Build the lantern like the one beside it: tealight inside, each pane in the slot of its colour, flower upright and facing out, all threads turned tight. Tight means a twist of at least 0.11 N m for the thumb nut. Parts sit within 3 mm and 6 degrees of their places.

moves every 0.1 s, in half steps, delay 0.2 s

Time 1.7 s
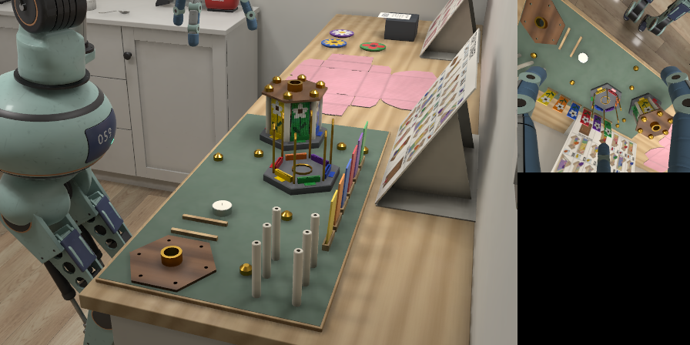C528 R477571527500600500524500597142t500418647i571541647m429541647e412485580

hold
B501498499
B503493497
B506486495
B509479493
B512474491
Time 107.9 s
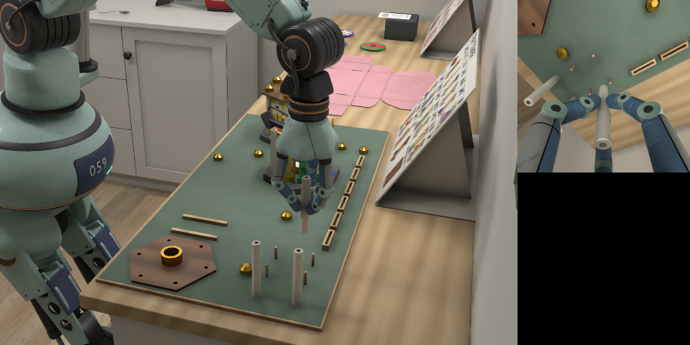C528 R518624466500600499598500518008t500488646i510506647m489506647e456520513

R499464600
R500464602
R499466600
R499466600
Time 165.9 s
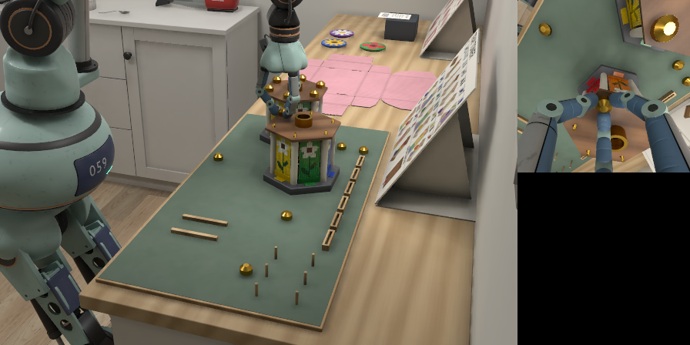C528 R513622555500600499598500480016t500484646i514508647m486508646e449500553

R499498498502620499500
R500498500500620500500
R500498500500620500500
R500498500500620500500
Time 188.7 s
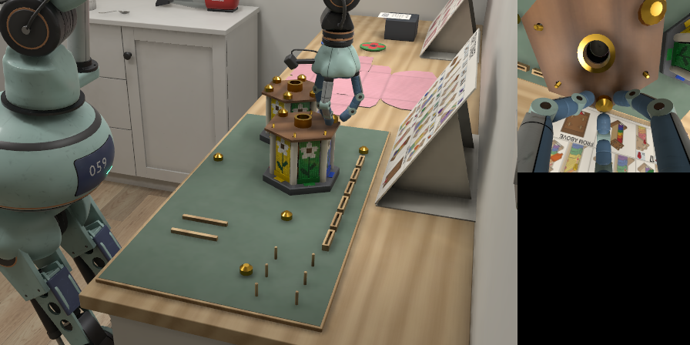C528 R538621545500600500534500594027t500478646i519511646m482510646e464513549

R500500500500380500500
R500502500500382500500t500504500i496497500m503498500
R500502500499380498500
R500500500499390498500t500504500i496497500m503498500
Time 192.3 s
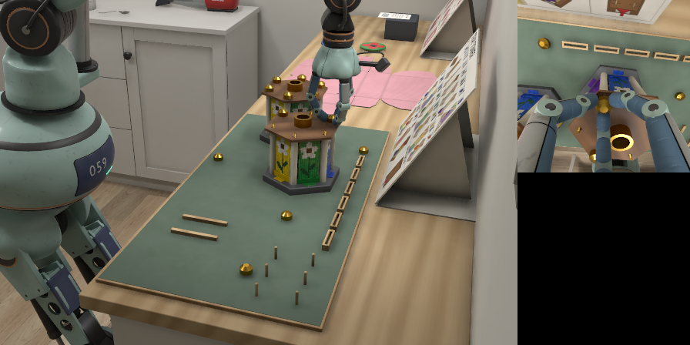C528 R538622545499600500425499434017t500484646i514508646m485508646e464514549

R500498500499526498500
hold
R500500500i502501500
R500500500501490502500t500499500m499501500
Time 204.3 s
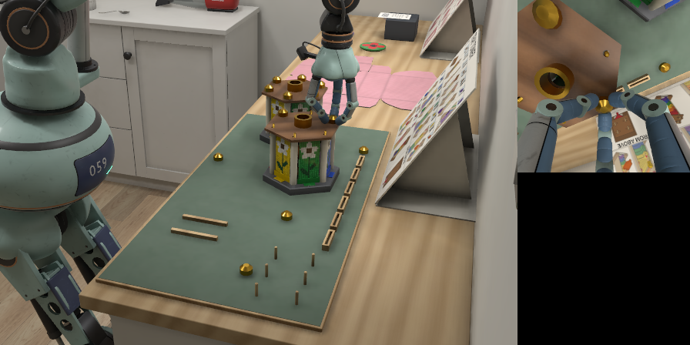C528 R538622545500600500599500515015t500485645i515507646m487509646e464513549

R500500500500542500500m516484488
R500500500500542500500i477493487
R500500500500542500500
R500500500500540500500
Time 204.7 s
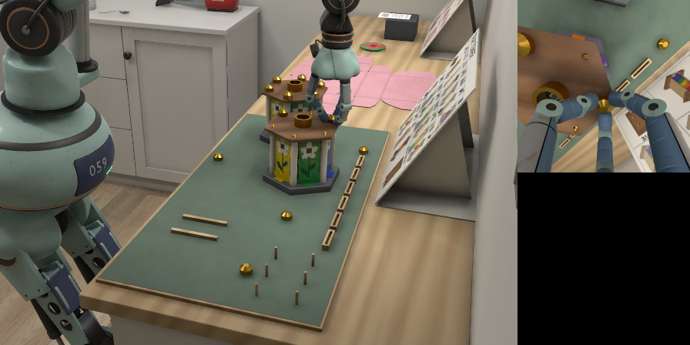C528 R538622545500600500598500482015t500484645i515506646m488509645e464513549

R500500500500542500500
R500500500500542500500i476494487m515483488
R500500500500542500500
R500500500500542500500
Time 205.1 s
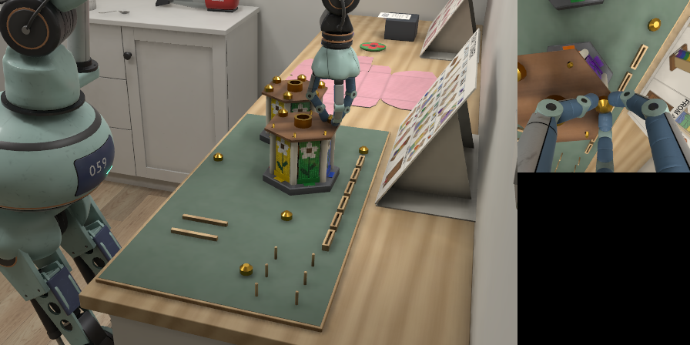C528 R538622545500600500588500453015t500484646i515506646m488510645e464513549

R500500500501542502500t501515492i476496487m514482488
R500500500501542502500
R500500500500540500500
R500500500500526500500t501515492i475497487m514481488
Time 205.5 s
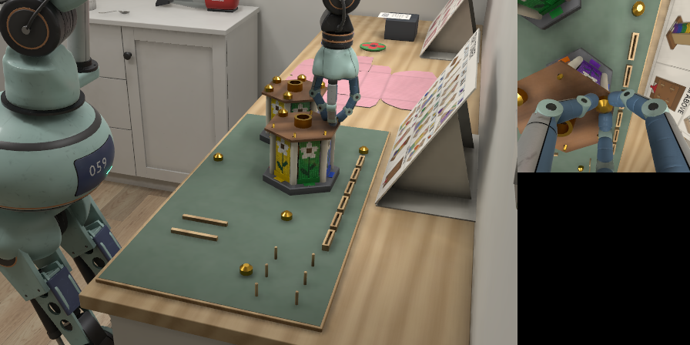C528 R538622545500600500570500428015t500484646i515506646m488510645e464514549

hold
hold
R500498500t501511494i482494491m513488491
R500494500t500504499i493499498m504494498
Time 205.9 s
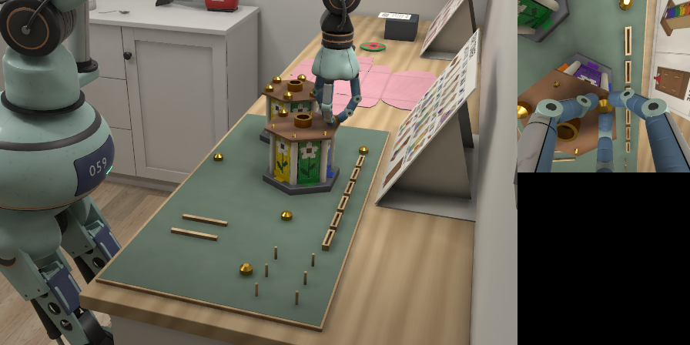C528 R538622545500600500558500419015t500484646i515506646m488510645e464514549

Rt500499500i501501500m499500500
R500492500t500497500i502502500m497501500
R500474500500500500500i502502499m497501499
R498454497500494500500t500501499i499500499m500499499
R488440481500476500500t500497500i503503500m496501500
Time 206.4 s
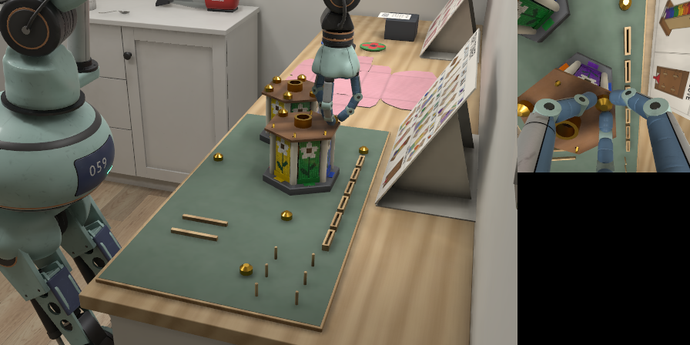C528 R538621545499600500558500419021t500481646i518507646m486511646e464513549

R478438462500454500500t500496501i503504501m495501501
R468464442500434500500t500496501m495501501
R460494429500420500500i501503501
R456520423500414500500t500498500m498500501
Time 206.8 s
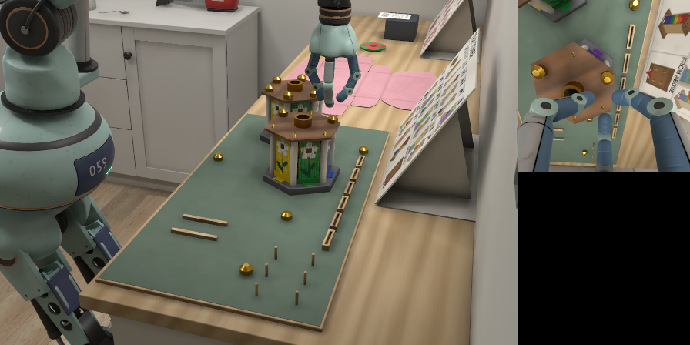C528 R535608540500600500576500435027t500478646i520510646m482512646e458508548

R457532425498412501500
R459536424498410501500
R461538427500412500500
R462546432500414500500
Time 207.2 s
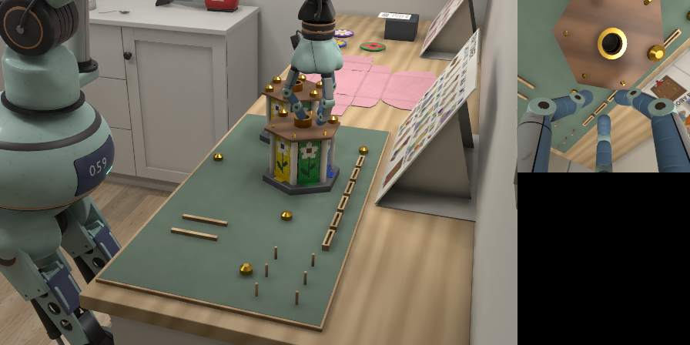C528 R526613523500600500600500493031t500476647i520512647m480512647e454504541

R461552435497412499500
R466560443497412499500
R472570452498414501500
R478582462498420501500
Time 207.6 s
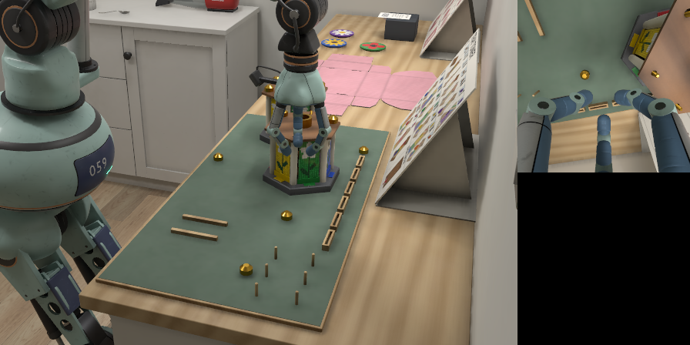C528 R517623509500600500583500555032t500476647i520512647m480512647e453506534

R487584473500432500500
R493572485500456500500
R497550495499482498500
R500524500
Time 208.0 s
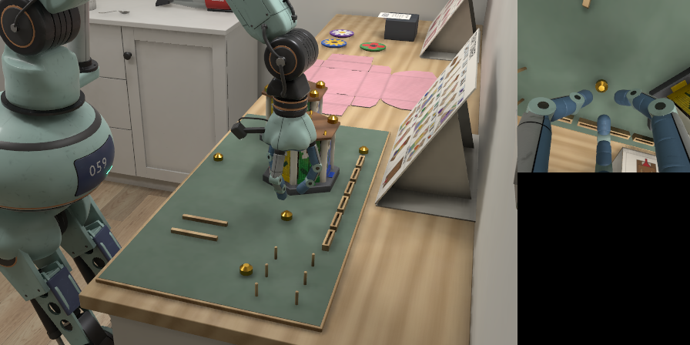C528 R513641501500600501543500590032t500476647i520512647m480512647e458513527

hold
R500500500500500500500
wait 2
R500514500
R500526500
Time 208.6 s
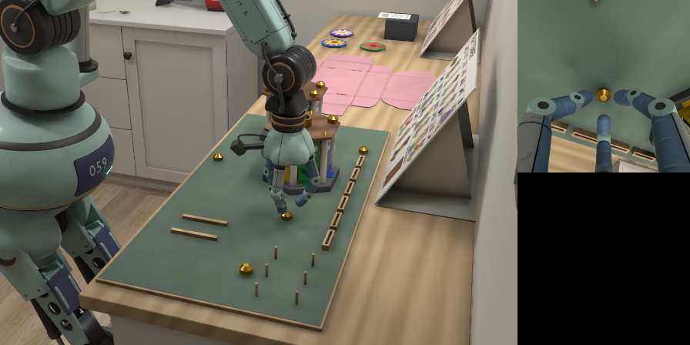C528 R513646501500600500539500592032t500476647i520512647m480512647e461517526

R500530500
R500526500
R500516500
hold
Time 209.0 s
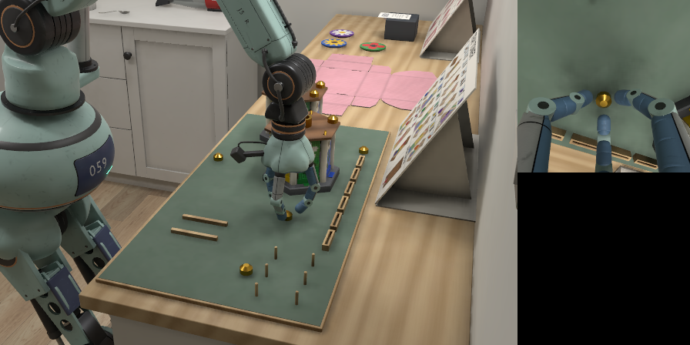C528 R513650501500600500539500592032t500476647i520512647m480512647e463520525

hold
Rt500505500i495497500m505497500
hold
Rt500505500i495497500m505497500
Rt500505500i495497500m505497500
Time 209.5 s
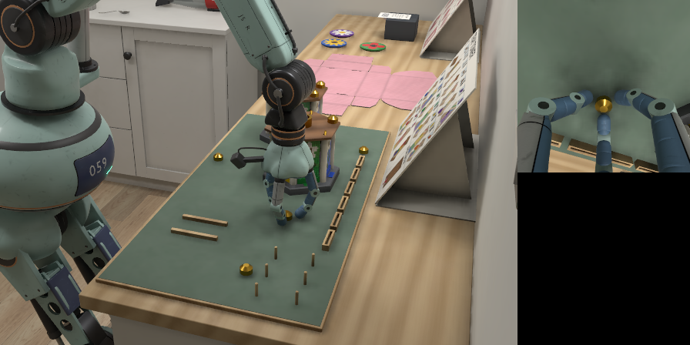C528 R513652501500600500539500592029t500477647i519511647m480512647e464521524

Rt500505500i495497500m505497500
Rt500501500i498499499m502499499
R500502500t500504498i493496496m507496496
Rt500508495i489493493m511493493
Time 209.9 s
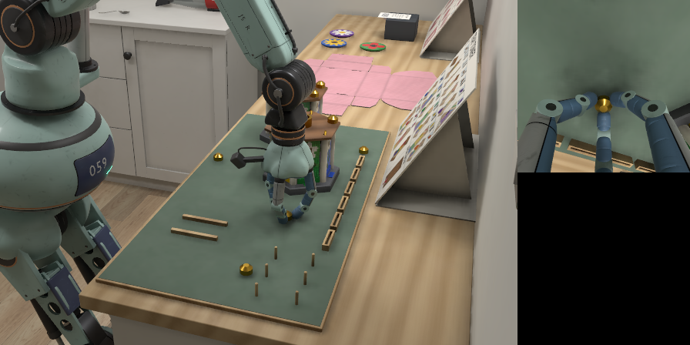C528 R513652501500600500539500592019t500483647i515509648m485509648e464521524

Rt500510494i487492492m513492492
Rt500509495
Rt500509496i488494494m512493494
hold
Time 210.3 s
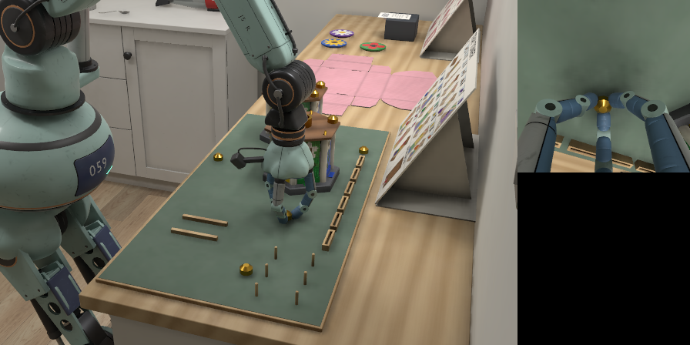C528 R513652501500600500539500592016t500483646i513507646m486508646e464521524

hold
R500478500500496500500
R501452502500488500500
R502428506500462500500
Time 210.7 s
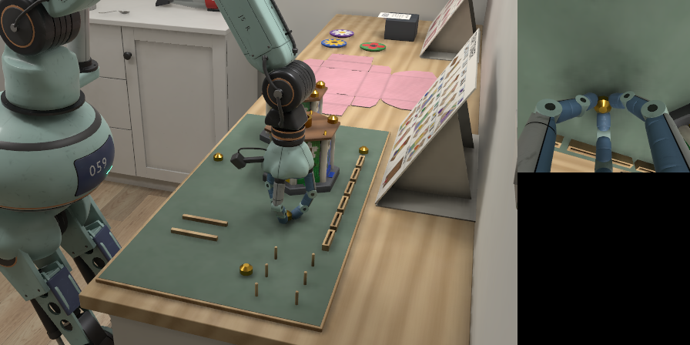C528 R513652501500600500539500592016t500483646i513508646m486508646e464521524

R500414512498436501500
R503410519498422501500
R505416530500416500500
R507422541501414502500
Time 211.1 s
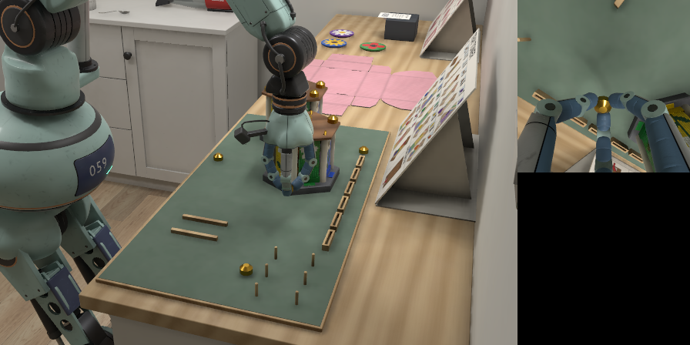C528 R513635503500600499505501600016t500483646i513508646m486508646e458512528

R509430551501416502500
R512438564500416500500
R511448574500416500500
R510468572501426502500
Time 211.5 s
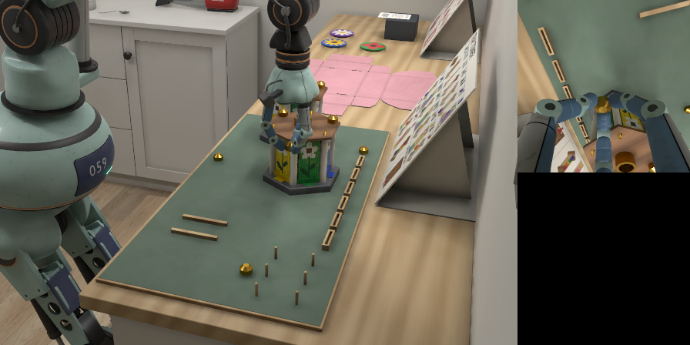C528 R515619512500600500445500583016t500483646i513508646m486508646e451504535

R510488565501440502500
R508514542500462500500
R504528521502482499500i489493494
R500522504
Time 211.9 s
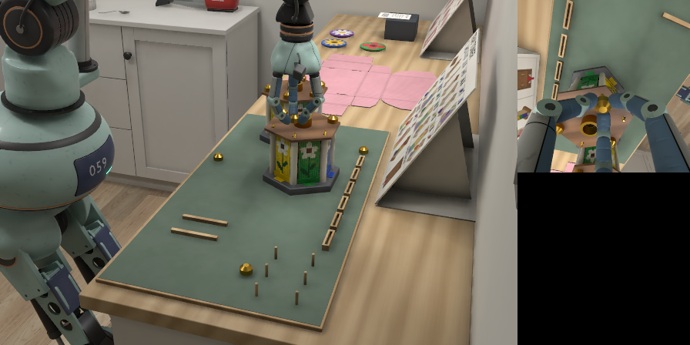C528 R517614527500600499411500546016t500483646i513508646m486508646e448500542

R500508500
hold
hold
R500510500
R499518498
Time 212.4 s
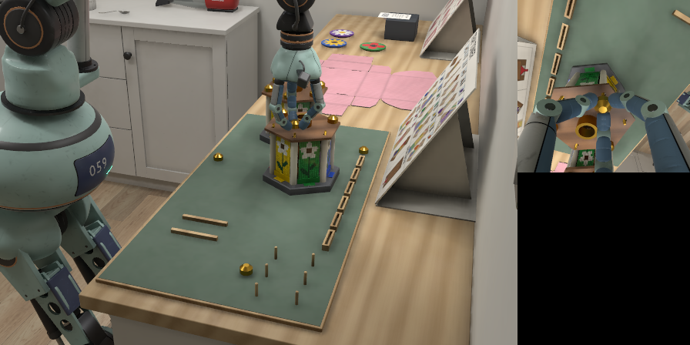C528 R517617528500600500409500542016t500483646i513507646m486508646e450501542

R499522498
R500518500500506500500
R500512500500548500500
R500504500500594500500
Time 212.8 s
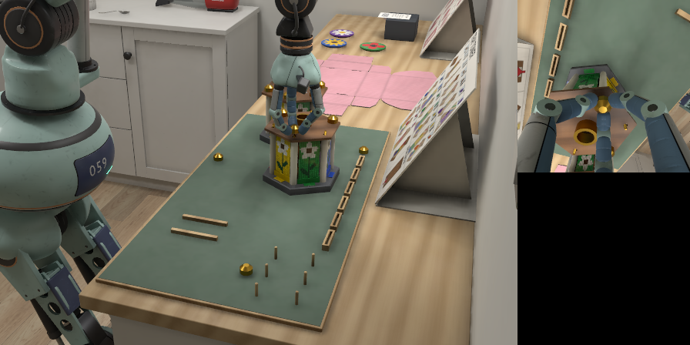C528 R517620528500600500409500542016t500483646i513507646m486508646e451502542

R500502500500616500500
R500502500500620500500
R500502500500620500500
R500502500501622502500m511492494
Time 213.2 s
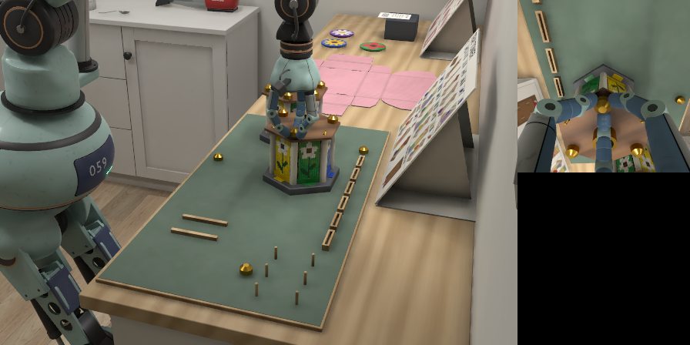C528 R517622528500600500447500585016t500483646i513507646m487508646e452503542

R500502500501620502500
R500502500500620500500
R500502500500620500500
R499502498501622502500
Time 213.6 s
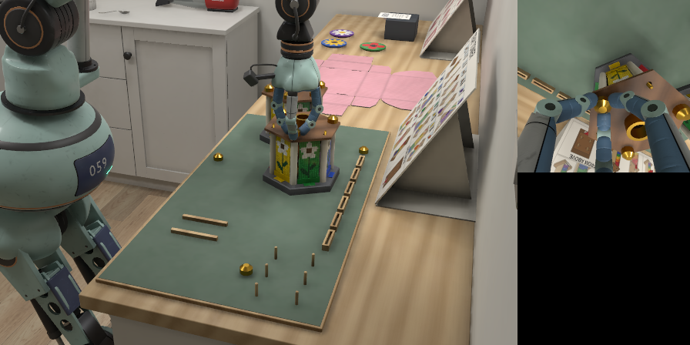C528 R518622528500600500533500594016t500483646i513507646m487508646e452503542

R499502498501624502500
R499502498500622500500
R499502498500620500500
R497502499500620500500m510491494
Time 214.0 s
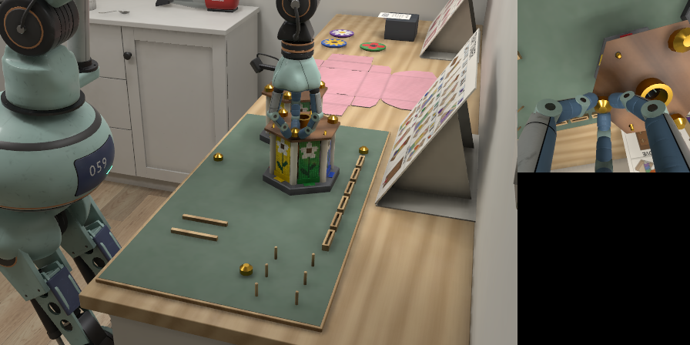C528 R518622528500600500594500533016t500483646i513507646m487508646e452503542

R497502499500620500500
R497502499500622500500
R497502499503622501500
R497502499502618499500
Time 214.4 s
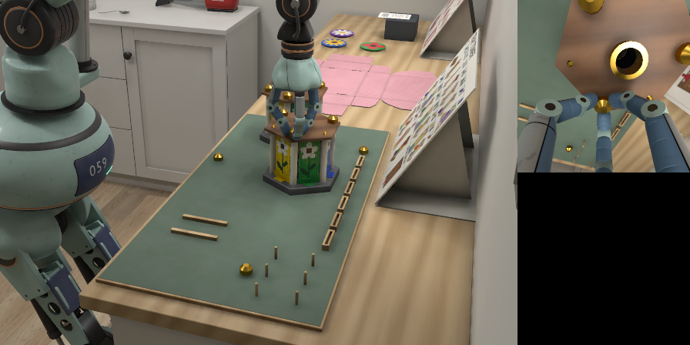C528 R518622528500600499585499448016t500483646i513507646m487508646e452503542

R497502499500620500500
R498502501500622500500
R498502501500622500500
R498502501500620500500
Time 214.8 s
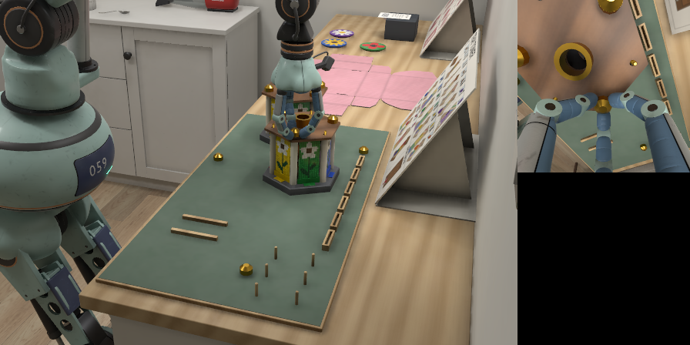C528 R518622528500600499512499401016t500483646i513507646m487508646e452503542

R498502501500622500500
R498502501500618500500
R498502501500620500500
R498502501500612500500t500510496i490493495
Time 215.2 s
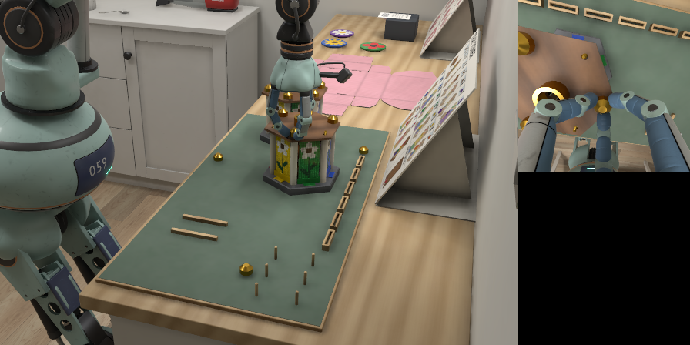C528 R517622528500600499430499429016t500483646i513507646m487507646e452503542

R498502501500572500500
R500502500500528500500
R500502500
hold
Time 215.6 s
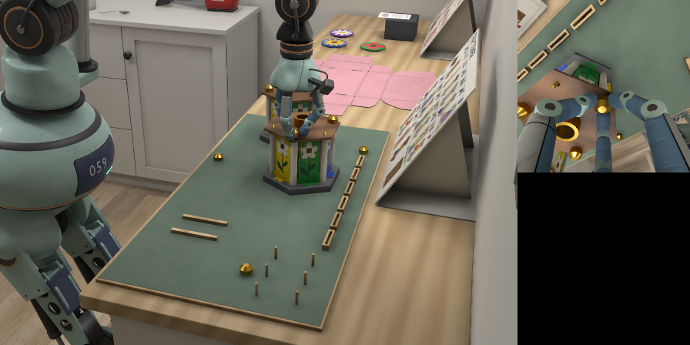C528 R517622528500600500400500495016t500483646i513507646m487507646e452503542

Rt500508497i492495496m507494496
R500498500t500503499i497498499m503498499
R500494500t500499500i501501500m499501500
R500494500t500497500i503502500m497502500
R500494500500492500500t500496499i503502499m497502499
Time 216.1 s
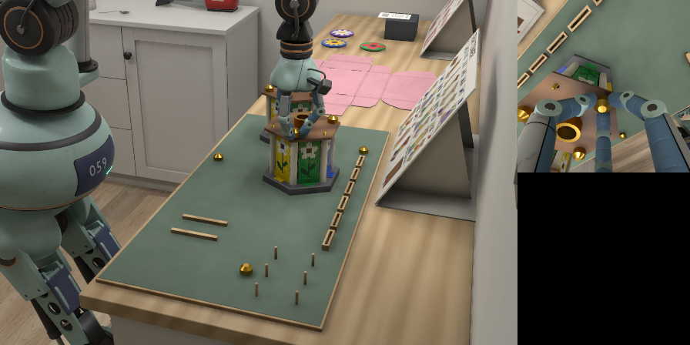C528 R517622528500600500400500497017t500482647i514507647m486507647e452503542

R503496501500450500500
R504500500500406500500t500499500i503502500m497501500
R503502501500384500500m498501501
R500500500500380500500
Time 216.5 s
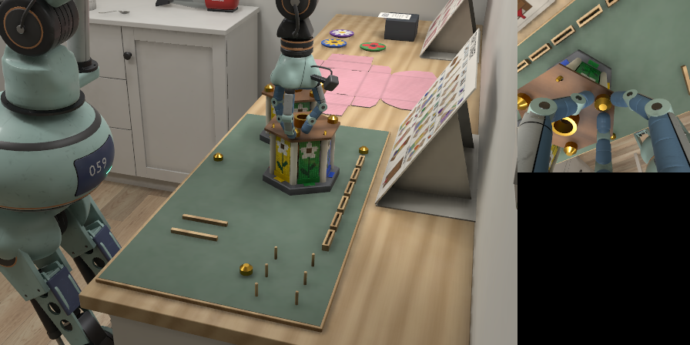C528 R518621528500600500404499472025t500478646i517509646m483509646e452503542

R500500500500380500500m499501500
R500500500500380500500i500501500
R500500500500378500500
R500500500500380500500
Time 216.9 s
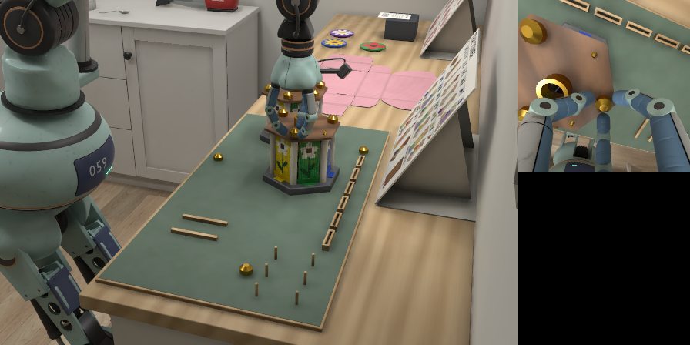C528 R518621528500600499461499408027t500478646i519510646m481510646e452503542

R500500500500380500500
R500500500500380500500
R500500500500382500500
R500502500500382500500
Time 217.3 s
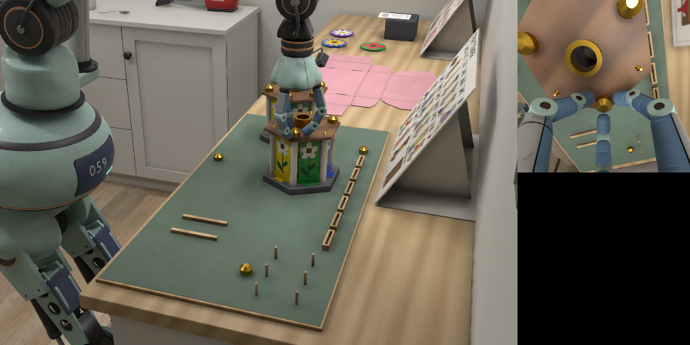C528 R518621528500600499548499412028t500478646i519511646m481511646e452503542

R500502500500380500500
R500500500498378501500
R500500500498380501500
R500500500500380500500
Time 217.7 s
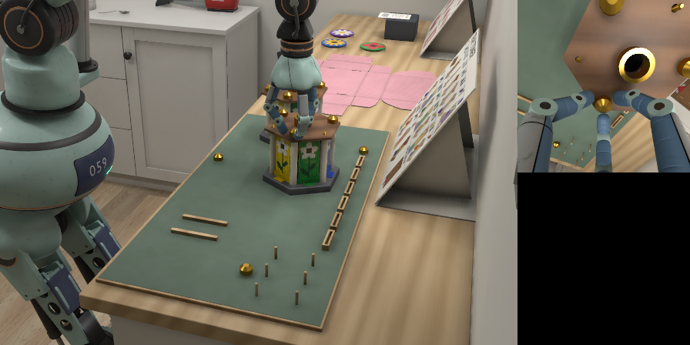C528 R518621528500600500598500483028t500478646i519511646m481511646e452503542

R500500500500380500500
R500500500500382500500
R500500500500380500500
R500500500500378500500
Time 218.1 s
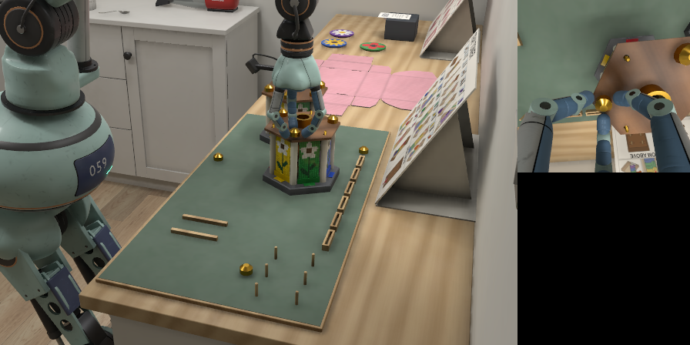C528 R518621528500600500575500566028t500478646i519511646m481511646e452503542

R500500500498380501500
R500502500498380501500
R500502500500380500500
R500500500500380500500t500505500i496498500m504498500
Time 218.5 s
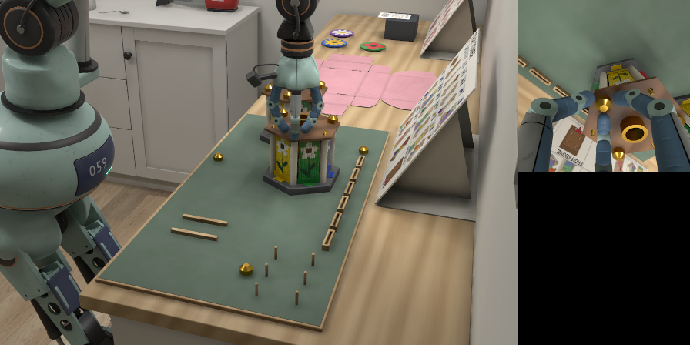C528 R518621528500600500495500600028t500478646i519511646m481511646e452503542

R500500500500380500500
R500500500500388500500t500505500i496498500
R500500500500430500500t500505500i496498500m504498500
R500500500500474500500t500499500i501500500m504498500
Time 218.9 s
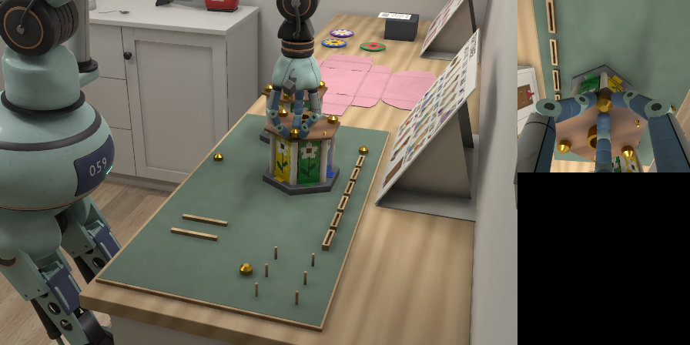C528 R518621528500600500419500559021t500482647i516510646m484509646e452503542

Rt500502498i497498498m503499498
Rt500506497i492495496m507496496
R500500500500508500500i493495497m506497497
R499500498500550500500t500507498i492495497m507497497
